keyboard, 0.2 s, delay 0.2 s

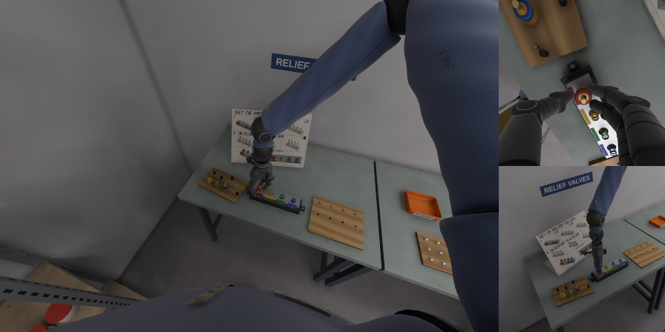R 47 749 488, 0 100 1, 76 0 65, 28, tips 0 -26 177, 15 24 178, -15 25 178. Base. Camera 826, 0 77 64, 100 0 0

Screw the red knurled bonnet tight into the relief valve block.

> d2 q6
